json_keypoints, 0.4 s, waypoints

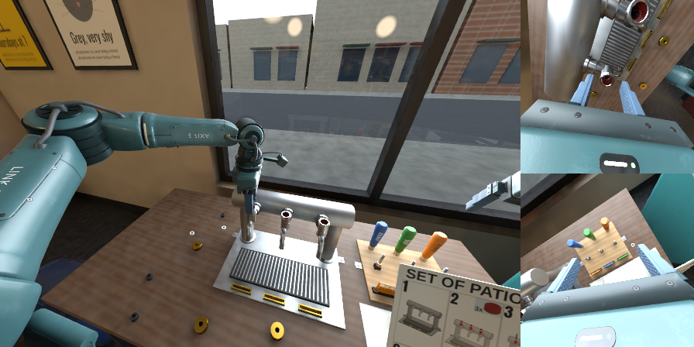R 499 -400 354, 48 -17 -86, -33 -94 0, 104. L 492 155 273, 1 0 -100, -99 -16 -1, 48. Base. Head 15 30. Camera 116 24 606, 83 23 -51, 26 -96 0
{"right": {"points": [441.6, -379.4, 457.5, 519.8, -341.5, 354.0, 478.8, -458.5, 354.5]}, "left": {"points": [490.4, 154.5, 393.2, 458.4, 149.5, 272.7, 525.7, 160.2, 273.6]}, "base": [0.0, 0.0, 0.000], "head": [0.267, 0.531]}

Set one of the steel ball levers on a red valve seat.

{"right": {"points": [473.8, -350.7, 399.7, 525.6, -327.5, 288.3, 508.7, -395.9, 288.5]}, "left": {"points": [488.4, 192.4, 435.3, 461.4, 172.5, 315.2, 526.1, 193.6, 316.4]}, "base": [-0.1, -0.2, 0.000]}
